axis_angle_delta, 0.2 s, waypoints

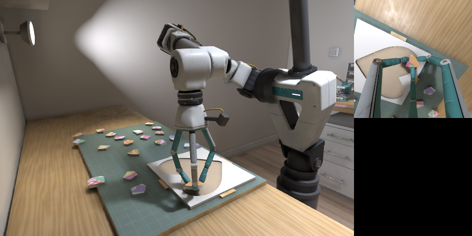R 552 82 853, 0 8 -100, 100 3 0, 26, tips 0 -19 198, 17 10 199, -17 10 199. Base. Camera 794 505 1169, -40 -87 -28, -90 43 -3

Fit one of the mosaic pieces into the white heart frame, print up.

position: -0.3 0.6 -0.2; rotation: 0.91 -0.13 -0.39 0.5; gripper: 1.1; thumb: 0.0 0.6 -0.2; index: -0.9 -0.5 -0.3; middle: 1.0 -0.5 -0.3
base: 0.0 0.0 0.0
